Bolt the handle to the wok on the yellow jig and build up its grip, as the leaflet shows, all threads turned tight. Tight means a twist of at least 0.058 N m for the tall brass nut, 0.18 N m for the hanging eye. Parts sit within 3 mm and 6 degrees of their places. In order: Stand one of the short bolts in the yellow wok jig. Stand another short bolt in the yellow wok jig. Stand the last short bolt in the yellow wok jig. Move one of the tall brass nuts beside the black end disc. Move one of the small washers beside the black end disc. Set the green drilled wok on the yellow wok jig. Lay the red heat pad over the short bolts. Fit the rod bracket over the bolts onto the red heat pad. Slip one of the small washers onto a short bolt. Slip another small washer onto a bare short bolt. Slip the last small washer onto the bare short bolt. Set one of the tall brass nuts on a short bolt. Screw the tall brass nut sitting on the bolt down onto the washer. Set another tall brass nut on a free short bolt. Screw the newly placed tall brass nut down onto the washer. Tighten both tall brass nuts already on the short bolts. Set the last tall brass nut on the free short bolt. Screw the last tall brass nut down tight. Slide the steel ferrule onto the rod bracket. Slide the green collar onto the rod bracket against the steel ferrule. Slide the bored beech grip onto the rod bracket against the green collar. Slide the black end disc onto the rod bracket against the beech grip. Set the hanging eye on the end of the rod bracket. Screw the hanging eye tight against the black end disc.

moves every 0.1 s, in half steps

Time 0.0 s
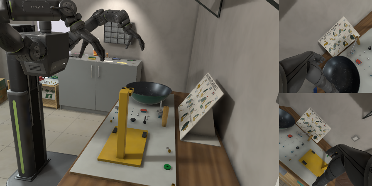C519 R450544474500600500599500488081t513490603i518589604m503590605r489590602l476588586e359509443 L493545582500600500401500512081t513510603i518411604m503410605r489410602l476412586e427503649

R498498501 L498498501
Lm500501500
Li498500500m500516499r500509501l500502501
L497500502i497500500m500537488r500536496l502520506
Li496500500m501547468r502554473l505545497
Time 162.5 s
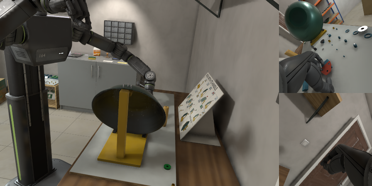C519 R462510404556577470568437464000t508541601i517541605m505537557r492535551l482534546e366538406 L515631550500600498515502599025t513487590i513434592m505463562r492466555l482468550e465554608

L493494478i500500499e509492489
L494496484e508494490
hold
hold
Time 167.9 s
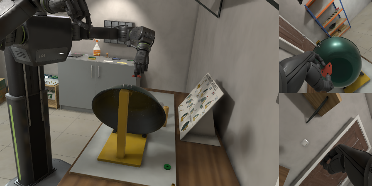C519 R462510404556577470568437464000t508541601i518541605m505537557r492535551l482534546e366539406 L500563479500600500514500599016t514481591i515442592m505463556r492466550l483466546e479524571

L471458377
L471466373
Ri499500500 L471472373499502498500
L471478377
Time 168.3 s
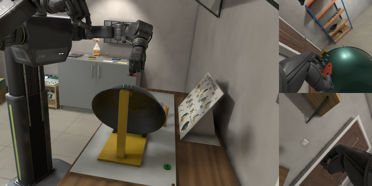C519 R462510403556577470568437464000t508541601i518541605m505537557r492535551l482534546e366539406 L495556455500600500514500599016t514481591i515442592m505463556r492466550l483466546e475520550

L473484391
L478500421
L486516454
L495520482
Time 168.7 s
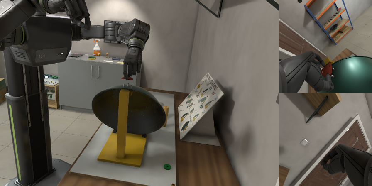C519 R462510403556577470568437464000t508540601i517541605m505537557r492535551l482534546e366539406 L491556441500600500515500599016t514481591i515442592m505463556r492466550l483466546e466520532

hold
hold
hold
hold
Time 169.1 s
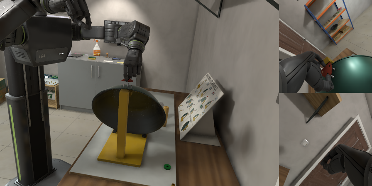C519 R462510404556577470568437464000t508540601i517541605m505537557r492535551l482534546e366539406 L491557441500600499514501599016t514481591i515442592m505463556r492466550l483466546e465521531

hold
hold
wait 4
L497498507
hold
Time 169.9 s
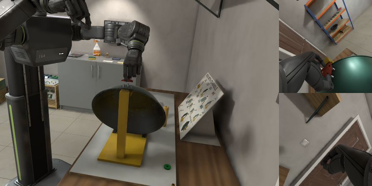C519 R462510403556577470568437464000t508540601i517541605m505537557r492535551l482534546e366539406 L491557441500600499514501599016t514481591i515442592m505463556r492466550l483466546e465521531

L498498508
Le499492498
hold
hold
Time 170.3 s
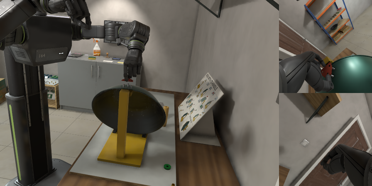C519 R462510403556577470568437464000t508540601i517541605m505537557r492535551l482534546e366538406 L491557441500600499514501599016t514481591i515442592m505463556r492466550l483466546e466520532

hold
Ri501500500 L498504504498500501500
L499512506496502501500
L499516506494502502500
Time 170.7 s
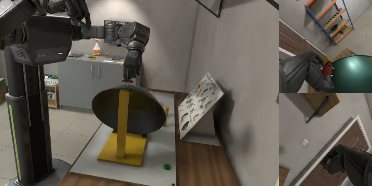C519 R462510403556577470568437464000t509540601i518541605m505537557r492535551l482534546e366538406 L491558441500600498515502599016t514481591i515442592m505463556r492466550l483466546e466520532

L501516504
Ri499500500 L501512504497502502500
L498508504
L498506504
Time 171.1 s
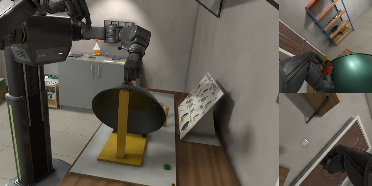C519 R462510403556577470568437464000t509540601i517542605m505537557r492535551l482534546e366538406 L492561441499600496516504599016t514481591i515442592m505463556r492466550l483466546e467523533

L498506504
L498506504
L498508504
L498506504
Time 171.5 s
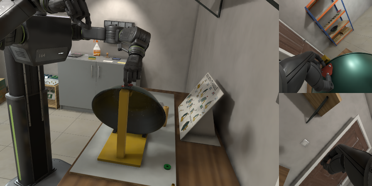C519 R462510403556577470568437464000t508540601i517542605m505537557r492535551l482534546e366538406 L492562441499600496516504599016t514481591i515442592m505463556r492466550l483466546e467523533

L498506504
hold
hold
hold
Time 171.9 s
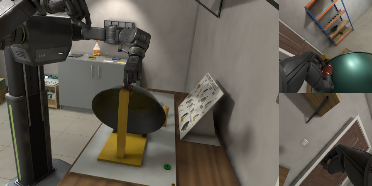C519 R462510403556577470568437464000t508540601i517542605m505537557r492535551l482534546e366538406 L492563441499600496516504599016t514481591i515442592m505463556r492466550l483466546e467524533

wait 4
Lt500499499i500502499
Lt500501500i500501500
Li500499500
Lt500502500i500498500
Lt500503500i500495500m500500501r500500501
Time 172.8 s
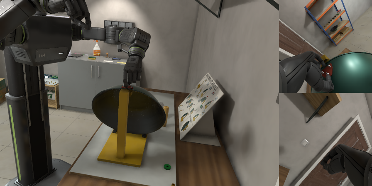C519 R462510403556577470568437464000t508540601i517542605m505537557r492535551l482534546e366538406 L492563441499600496516504599018t514483591i515441592m505463556r492466550l483466546e467524533

Lt499503500i499495500m500500503r500500502l500500501
Lm500500504r500500503l500501502
Lm500500504l500501502
Lm500500503l500501502
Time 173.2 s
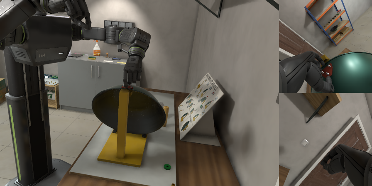C519 R462510403556577470568437464000t508540601i517542605m505537557r492535551l482534546e366538406 L492563441499600496516504599023t513485591i514436592m505463561r492466553l482467548e467524533

Lr500500502
Lm500500501l500500502
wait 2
Rt502499500i501501501
Rt500490502i500512503m500499501
Rt498471504i498531503m500499503r500500501l501500501
Rt500457502i498537500m500500504r500499502l501499502
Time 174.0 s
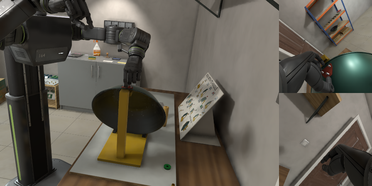C519 R462510403556577470568437464000t509536602i518548607m505537558r492535551l482534546e366538406 L492563441499600496516504599023t513485591i514436592m505463562r492466555l482467550e467524533

Rt503460499i499535496m500500504r500498503l501499503
Rt504474498i498522495r500499503
Rt503487498
Ri498505498l500500501
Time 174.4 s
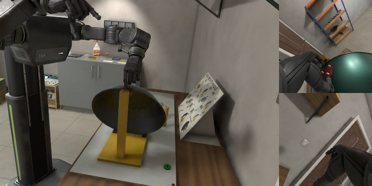C519 R462510403556577470568437464058t511491603i515587605m505536562r492533554l483533549e366538406 L492563441499600496516504599023t513485591i514436592m505463562r492466555l482467550e467524533

Rr500500501l500500501
Ri499502499l500500501
Rt501500500i499502499
hold
Rt501506501i499497500 L499494506
Rt500511499i499492497 L498478508
Rt500515493i499489491 L501458516499496498500
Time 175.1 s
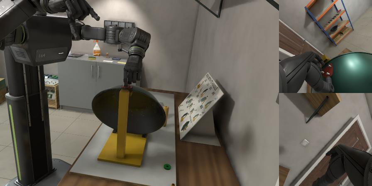C519 R462510403556577470568437464055t513493603i513583606m505536562r492533555l482533550e366538406 L492563441499600496516504599023t513485591i514436592m505463562r492466555l482467550e467523533

Rt500515487i500491489 L512452547496484498500
Rt500511489i500491488 L524458583495472496500
Rt501510493i501490493 L534472617493462497500e556476645
Rt501510497i501490496 L539482635492456498500e545472655
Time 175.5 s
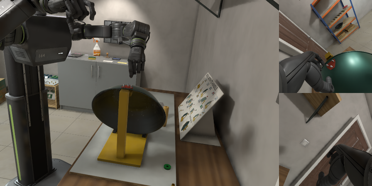C519 R462510403556577470568437464028t513511591i513567592m505536562r492533555l482533550e366538406 L495555451502600494503506600023t513485591i514436592m505463562r492466555l482467550e474519548

Rt501506499 L541490641492454498500
Ri500495500 L540494639491452497500
Ri501495500 L540494639491452497500
L540494639491452497500
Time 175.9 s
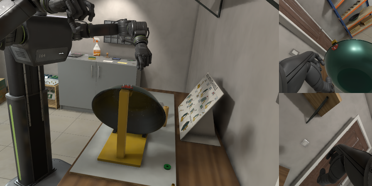C519 R462510404556577470568437464019t514517590i514560591m505536562r492533555l482533550e366538406 L502554472506599490479511597023t513485591i514436592m505463562r492466555l482467550e478515575

Rt500502500 L543494640492452498500e485494625
Rt500504500 L543492640493452497500e476492619
L543494640493452497500
Rt500504499i500495499m500500499 L541494638492452496500
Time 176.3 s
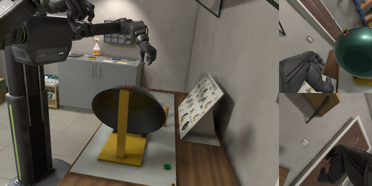C519 R462510404556577470568437464015t514520590i515557591m505536562r492533555l482533550e366538406 L510553495511599487453517587023t513485591i514436592m505463562r492466555l482467550e475514596

Rt500501500i499500500m500500501 L541494638492452496500
Rt500503499i500497499m501500500 L543492637492452496500
Rt500500501i499502501m500500501 L543492633493454497500
Ri500501501 L539494623493456497500
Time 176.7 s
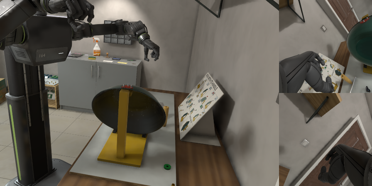C519 R462510404556577470568437464010t514523590i515555591m506536562r492533555l482533550e366538406 L518551520518597485430523567023t513485591i514436592m505463562r492466555l482467550e468518613

L532496602494464499500
Rt500499500 L521498575496474498500
L512498543499484498500
Le494494506
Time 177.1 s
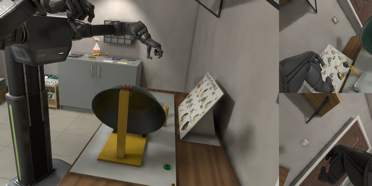C519 R462510404556577470568437464012t514522591i514557592m505536563r492533555l482533550e366538406 L523551534521597486420525554023t513485591i514436592m505463562r492466555l482467550e462520622

hold
hold
hold
hold
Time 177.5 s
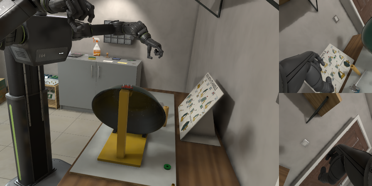C519 R462510404556577470568437464012t514522591i515557592m505536563r492533555l482533550e366538406 L523551535522597486419525552023t513485591i514436592m505463562r492466555l482467550e462519622

B499503502
B496513506
B492526513
B487539520
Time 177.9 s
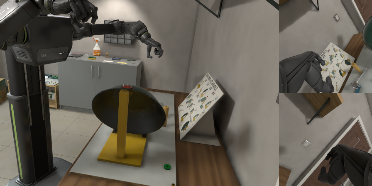C519 R464510406557577471569437464012t514522591i515557592m505536563r492533555l482533550e369538412 L523551539522597488418525551023t513485591i514436592m505463562r492466555l482467550e461519629

B484548525
B482555528
B481557529
B481555528
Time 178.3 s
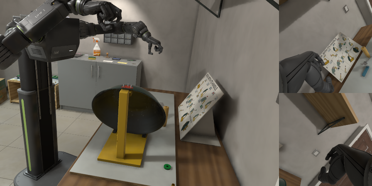C519 R479509444559577476572436471012t514522591i515557592m505536563r492533555l482533550e383538436 L527551580523597489414525544023t513485591i514436592m505463562r492466555l482467550e457519660

B484549525
B487540520
B491528514
B495515508
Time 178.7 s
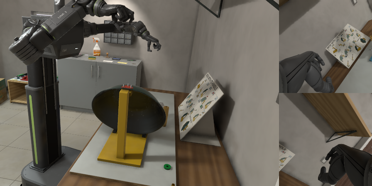C519 R487509469560577479573436475012t514522591i515557592m505536563r492533555l482533550e392538456 L527551607523597490411526539023t513485591i514436592m505463562r492466555l482467550e452519684

B498508504
B498512506
B497525512
B495539519
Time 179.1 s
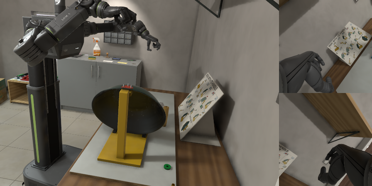C519 R490511474561577482574437476012t514522591i515557592m505536563r492533555l482533550e396538463 L526550615524597492411525537023t513485591i514436592m505463562r492466555l482467550e451519692

B493549524
B492555527
B492558528
B492557527
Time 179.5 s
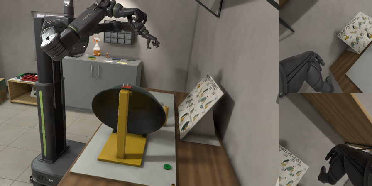C519 R503509511562577485575436483012t514522591i515557592m505536563r492533555l482533550e409538488 L528551654524597492408525529023t513485591i514436592m505463562r492466555l482467550e446519721

B492552525
B494544521
B495533516
B497521510
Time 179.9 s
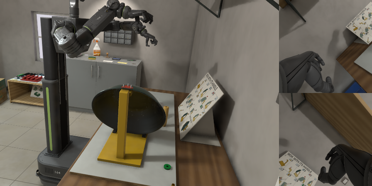C519 R510509539563577489576436488012t514522591i515557592m505536563r492533555l482533550e418538510 L526551683525597494406526524023t513485591i514436592m505463562r492466555l482467550e440519745

hold
hold
hold
hold
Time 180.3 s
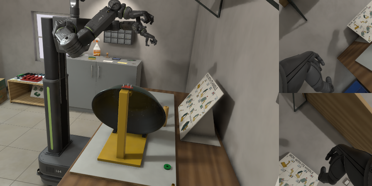C519 R511510540563577490576437488012t514522591i515557592m505536563r492533555l482533550e418538512 L526551684525597494406525523023t513485591i514436592m505463562r492466555l482467550e440519747

hold
hold
hold
hold
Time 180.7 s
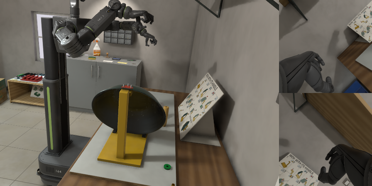C519 R511509542563577490576436488012t514522591i515557592m505536563r492533555l482533550e419538512 L526551685525597494406525523023t513485591i514436592m505463562r492466555l482467550e440519747

hold
hold
hold
hold
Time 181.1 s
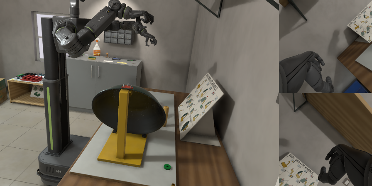C519 R511510541563577490576437488012t514522591i515557592m505536563r492533555l482533550e419538512 L526551685525597494406525523023t513485591i514436592m505463562r492466555l482467550e440519747

R501518497502500499500
R504542492
R510578486506500498500
R514604481509502499500
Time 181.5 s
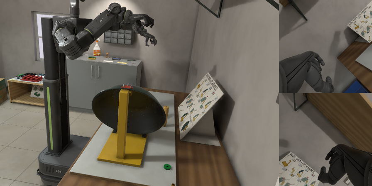C519 R512516540563577491576436487012t514522591i515557592m505536563r492533555l482533550e416541511 L526551685525597494406525523023t513485591i514436592m505463562r492466555l482467550e440519747

R517624479511502498500
R518632476511502498500
R519636475511502498500
R518636473511502498500
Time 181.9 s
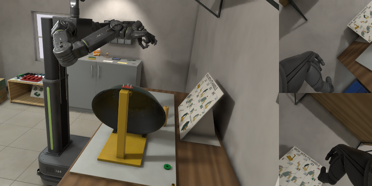C519 R515537536564577495575436482012t514522591i515557592m505536563r492533555l482533550e409551511 L526551685525597494406525523023t513485591i514436592m505463562r492466555l482467550e440519747

R519636471509502499500e469548508
R519636468509502499500
R518636466512502499500
R518636466512502499500
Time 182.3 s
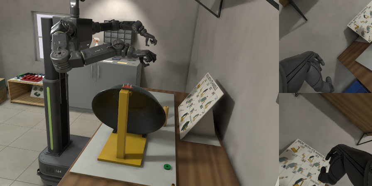C519 R519558532564576498574437478012t514522591i514557592m505536563r492533555l482533550e404559513 L526551685525597494406525523023t513485591i514436592m505463562r492466555l482467550e440519747

R518636466511502498500
R518636466511502498500
R518634466511502498500
R518634466510504501500
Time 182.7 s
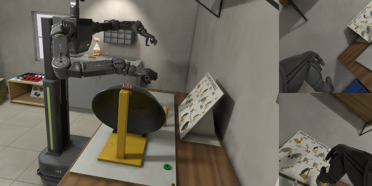C519 R522581526565576503574438474012t514522591i514557592m505536563r492533555l482533550e403569518 L526551685525597494406525523023t513485591i514436592m505463562r492466555l482467550e440519747

R518634466510504501500
R518634466509504499500
R523622473508502497500
R528606481506502498500
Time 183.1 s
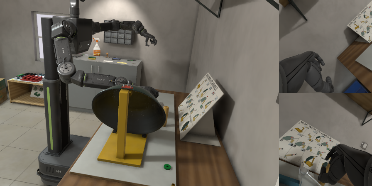C519 R527607520566575507573439468012t514522591i514557592m505536563r492533555l482533550e407578527 L526551685525597494406525523023t513485591i514436592m505463562r492466555l482467550e440519747

R531578492504502499500
R529554497
R520528501
hold
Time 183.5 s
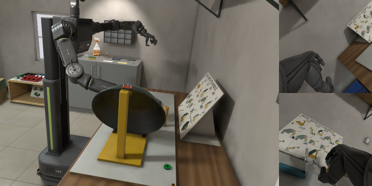C519 R532618519566575508573440467012t514522591i515557592m505536563r492533555l482533550e415579534 L526551685525597494406525523023t513485591i514436592m505463562r492466555l482467550e440519747

R500502500
hold
hold
hold
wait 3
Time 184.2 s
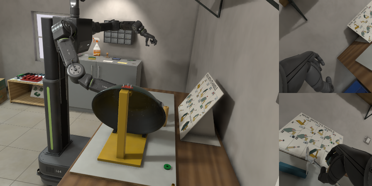C519 R532619519566575508573440467012t514522591i514557592m505536563r492533555l482533550e416579534 L526551685525597494406525523023t513485591i514436592m505463562r492466555l482467550e440519747

R506506501
R514516503
R519520504
R518522502
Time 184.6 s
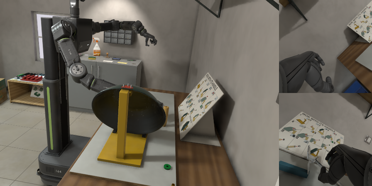C519 R534620519566575508573440467012t514522591i515557592m505536563r492533555l482533550e419579536 L526551685525597494406525523023t513485591i514436592m505463562r492466555l482467550e440519747

R516518502
R513514501
R507510503
hold
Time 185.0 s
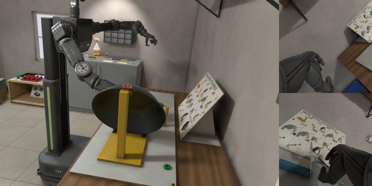C519 R537624519566575508573440467012t514522591i514557592m505536563r492533555l482533550e425577540 L526551685525597494406525523023t513485591i514436592m505463562r492466555l482467550e440519747

hold
hold
Rt500503500i500497500
Rt501505500i501495500
Ri501495500
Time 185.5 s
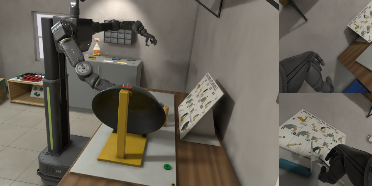C519 R537624519566575508573440467010t514523591i515555592m505536563r492533555l482533550e425577540 L526551685525597494406525523023t513485591i514436592m505463562r492466555l482467550e440519747

Ri500494500
Rt500502500i500495500
Ri501495500
Rt500502500i501494500
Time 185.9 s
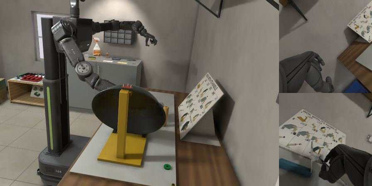C519 R537624519566575508573440467002t515527591i515548592m505536563r492533555l482533550e425577540 L526551685525597494406525523023t513485591i514436592m505463562r492466555l482467550e440519747

Rt500503500i501494499
Rt500504500i500499500
Rt500501499i500498498
Rt501504497i501495496m500500498r500501499l500500499
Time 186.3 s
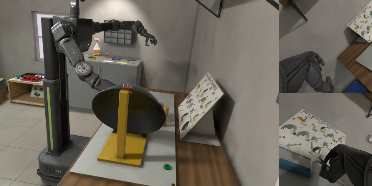C519 R537624519566575508573440467000t515529591i516546593m505536563r492533555l482533550e425577540 L526551685525597494406525523023t513485591i514436592m505463562r492466555l482467550e440519747

Rt501507495i502491494m500500497r500500497l500500498
hold
Rt501508497i501492496m500500497l501500498
Rm500500497r500500498l501501498
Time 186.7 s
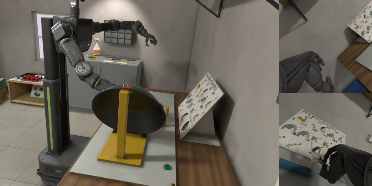C519 R537624519566575508573440467000t515530590i519544591m505536559r492533553l482533548e425577540 L526551685525597494406525523023t513485591i514436592m505463562r492466555l482467550e440519747

Rr500500498
Rt501508496m500500497r500500498l500500498
Rr500500498l500500498
hold
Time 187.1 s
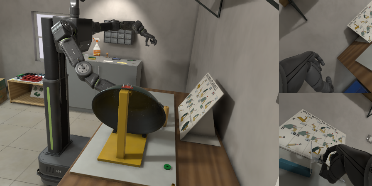C519 R537624519566575508573440467000t515530590i520544591m505536556r492533550l482533545e425577540 L526551685525597494406525523023t513485591i514436592m505463562r492466555l482467550e440519747

R498498501499502503500i497493495m500500498r500501498l500500498
R497496499500508507500
R497496499502514511500
R497496499502518513500t501508496i496493496m500501499r499501499l500501499
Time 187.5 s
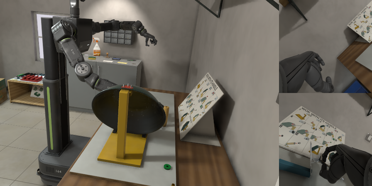C519 R537624519563578505573443462000t515530590i521543591m505536554r492534548l482533543e424578540 L526551685525597494406525523023t513485591i514436592m505463562r492466555l482467550e440519747

R496496498502520513500
R496494498501520512500
R496496498501516509500t503508496m500501499r500501499l500501500
hold
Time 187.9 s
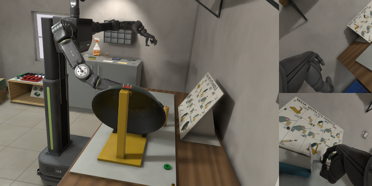C519 R537624519558581500573448455000t514530590i520543592m505538553r491535548l482534543e424581544 L526551685525597494406525523023t513485591i514436592m505463562r492466555l482467550e440519747

hold
hold
Ri498492495
hold
